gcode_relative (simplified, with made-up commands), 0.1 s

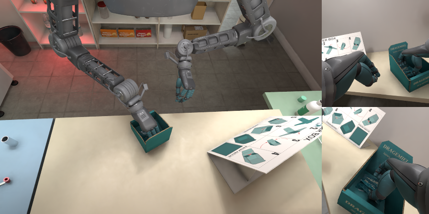R 365 -12 44, 9 14 -99, 84 52 15, 50, tips 15 14 124, 21 80 125, 4 79 125, -12 80 122. L 248 114 114, 40 -30 -87, -88 -39 -27, 0, tips 11 -43 121, 21 -49 125, 3 -52 126, -13 -51 121. Camera 660 -44 745, -51 10 -86, 9 99 7

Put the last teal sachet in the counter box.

T1 G91 G1 X0.6 Y0.4 Z5.9 A0.0 B0.0 C0.0 S50.4
